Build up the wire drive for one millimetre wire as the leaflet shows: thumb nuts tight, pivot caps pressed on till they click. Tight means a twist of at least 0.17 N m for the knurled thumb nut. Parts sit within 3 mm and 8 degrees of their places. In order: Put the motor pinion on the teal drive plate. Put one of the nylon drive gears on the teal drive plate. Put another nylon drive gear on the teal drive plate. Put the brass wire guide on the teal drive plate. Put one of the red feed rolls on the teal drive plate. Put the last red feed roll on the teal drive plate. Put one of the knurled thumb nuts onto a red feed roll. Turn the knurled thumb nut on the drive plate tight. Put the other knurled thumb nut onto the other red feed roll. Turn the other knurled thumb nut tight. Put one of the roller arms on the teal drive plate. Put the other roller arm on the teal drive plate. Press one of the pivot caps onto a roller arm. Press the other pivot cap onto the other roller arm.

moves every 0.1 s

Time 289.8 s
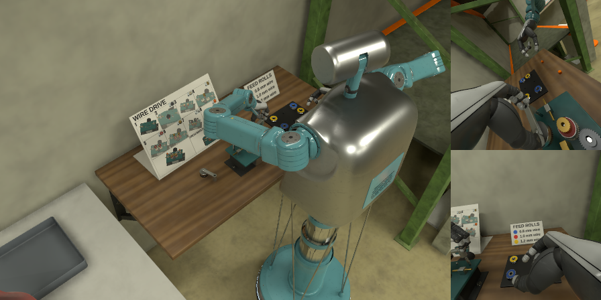C547 R592827621431567471461500592019t515523624i515570626m507543574e690753597 L532828597500600500438499421065t515493625i524412625m506415625e489754518

hold
hold
L501500500501500499500
L501501501
L500502500
L500502500
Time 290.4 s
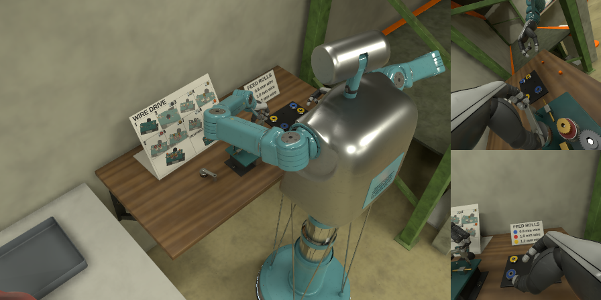C547 R592827621431567471461500592019t515523624i515570626m507543574e690753597 L532828597501600501438501421065t515493625i524412625m506415625e489755517

L500502500
L500502500
L500502500
hold
L500501500
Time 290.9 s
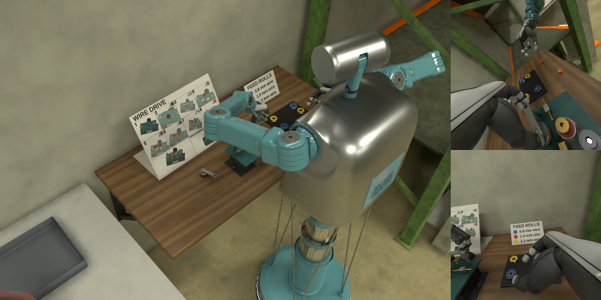C547 R592827621431567471461500592019t515523624i515570626m507543574e690753597 L532829597500600501438501421065t515493625i524412625m506415625e490756517

L500502500
L500504500
L500505500
L500505500
L500505500
